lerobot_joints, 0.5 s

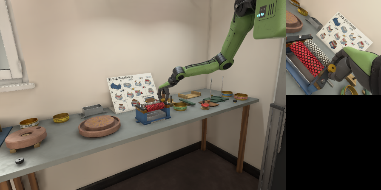R joints -10 39 93 -62 64, 415 -478 124, 2 -9 -100, 63 -77 8, 26, tips 15 27 124, 24 69 125, 6 67 126, -10 40 66. Torso joints 893. Base. Camera 627 599 438, -6 -97 -25, -100 8 -5
{"j1.pos": -9.9, "j2.pos": 38.7, "j3.pos": 93.3, "j4.pos": -61.7, "j5.pos": 64.4, "grip.pos": 27, "thumb_x.pos": 14.9, "thumb_y.pos": 27.3, "thumb_z.pos": 124.0, "index_x.pos": 23.9, "index_y.pos": 69.0, "index_z.pos": 125.2, "middle_x.pos": 6.1, "middle_y.pos": 67.0, "middle_z.pos": 125.8, "ring_x.pos": -10.0, "ring_y.pos": 40.2, "ring_z.pos": 65.5, "t1.pos": 892.9, "forward.pos": 0.0, "left.pos": 0.0, "turn_left.pos": 0.0}

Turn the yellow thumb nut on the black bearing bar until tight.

{"j1.pos": -9.9, "j2.pos": 38.6, "j3.pos": 93.4, "j4.pos": -62.1, "j5.pos": 64.9, "grip.pos": 9, "thumb_x.pos": 16.1, "thumb_y.pos": 39.1, "thumb_z.pos": 121.3, "index_x.pos": 22.9, "index_y.pos": 61.8, "index_z.pos": 124.2, "middle_x.pos": 6.2, "middle_y.pos": 60.6, "middle_z.pos": 123.6, "ring_x.pos": -10.0, "ring_y.pos": 40.2, "ring_z.pos": 62.6, "t1.pos": 892.8, "forward.pos": 0.0, "left.pos": 0.0, "turn_left.pos": 0.0}
